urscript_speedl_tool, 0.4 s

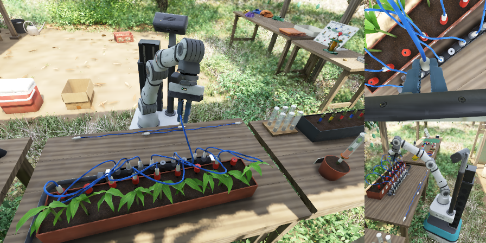R 28 411 506, -6 93 -37, -93 9 35, 12. Base. Camera 726, 4 64 77, 100 -6 0

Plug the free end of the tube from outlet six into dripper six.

speedl(in_tool([0.015, -0.089, 0.097, 0.00, 0.55, -0.21]), a=5)
rq_move(254)
set_base([0.000, 0.000, 0.000])
